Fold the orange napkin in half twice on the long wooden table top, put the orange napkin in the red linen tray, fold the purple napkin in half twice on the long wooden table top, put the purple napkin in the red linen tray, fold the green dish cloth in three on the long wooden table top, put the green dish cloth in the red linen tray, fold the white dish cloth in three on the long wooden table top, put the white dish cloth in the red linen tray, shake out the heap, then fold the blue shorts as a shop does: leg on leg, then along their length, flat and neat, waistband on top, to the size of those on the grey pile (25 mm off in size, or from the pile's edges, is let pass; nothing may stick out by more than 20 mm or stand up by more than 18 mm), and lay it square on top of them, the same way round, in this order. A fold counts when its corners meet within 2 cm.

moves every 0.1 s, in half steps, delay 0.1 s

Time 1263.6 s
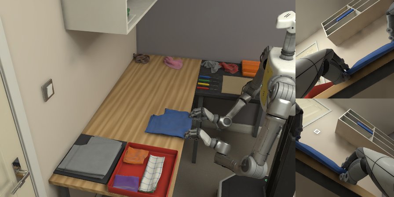C532 R574800663409537516464407510006t516536635i526558636m507558637r489554633e686772709 L561800613412537529536593491004t517461635i527442637m506440637r489445632e631773518

Rt504536485i495479491m499489494 Lt504465484
Rt504535485m499488494r500493496 Lt504465484
Rt505536485 Lt504465484i497523490
Rt504535484i496479491 Lt504465485
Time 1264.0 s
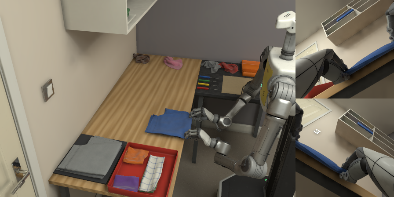C532 R574800663408537515464407510004t516538635i523558636m507558636r489553632e686772709 L561800614412537529536593491004t517461635i524441637m506440637r489447631e631773518

Rt504535484m499488494 Lt504465484
Rt504535484 Lt504465484
R500498502t505536484 L500496498500500498500t504465484
R500490502500500496500t505536484 L500490498500500496500t504465484
R498480502500502494500t505536484r500495498 L498482500498500494500t504465484
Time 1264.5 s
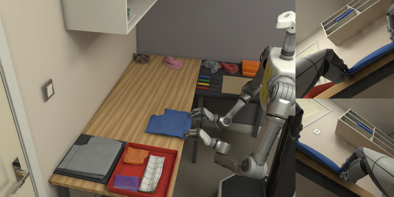C532 R574799664409538515463408509004t516538635i525557636m506558636r489552631e687772710 L561799613412538529537592490004t517461635i524441637m506440637r489447631e631772517

R498472500498502494500t505536484i496479491 L498472500498500494500t504465484
R498466500498500492500t505536484 L496464500498500492500t504465484
R496462500498498490500t505536484 L496462500498500490500t504465484
R494460502496500490500t505537484 L494462502498500490500t504465484
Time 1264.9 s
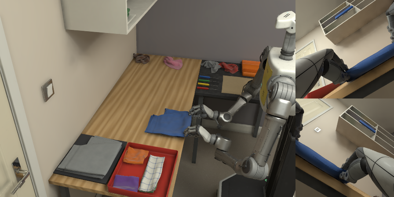C532 R573793664412544515457410511004t516537635i524556636m506557636r488551631e689771711 L560793614415544529543590489004t517461635i524441637m506441637r489448631e632771514

R492460502496500492500t505537484i496479491 L492462502498500490500t504465484
R492464502498500492500t505537484 L492464502498500490500t504465484i496523490
R492468502498500492500t505537484m499488494 L492468502498500492500t504465484e492496496
R494474502498500494500t505538483 L494474500500500494500t504465484e490496498
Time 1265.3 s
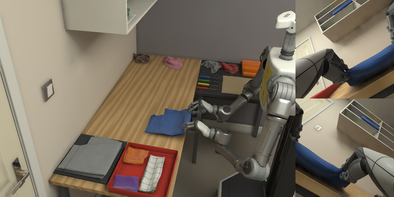C532 R571786664415551514451414513004t516536636i525555636m506557636r488551631e690771712 L558786614419551528549586487004t516462635i527443637m506440637r489448631e631771513

R496482500500500496500t505538483m500488494 L496480500500500496500t505464484
R498488500500502498500t505538483r501497498 L498488500t505464484
Rt505538483 Lt505464484
R502498500500500500500t505538483 Lt505464484
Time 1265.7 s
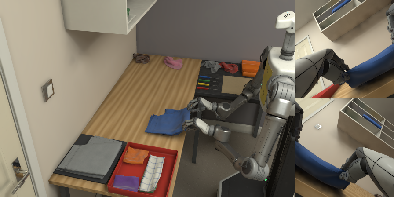C532 R570783664416553514449415513003t516536636i525554636m507557636r489550630e690771711 L557783614420553528551585487004t516462635i527443636m506441637r489448631e631770512

Rt505538483 Lt505464484
R502498500t505538483r500498499 Lt505464484
R500488500t505538483i495481491 L500488500t505464484
R496478502t505538483 L496478500t505464484
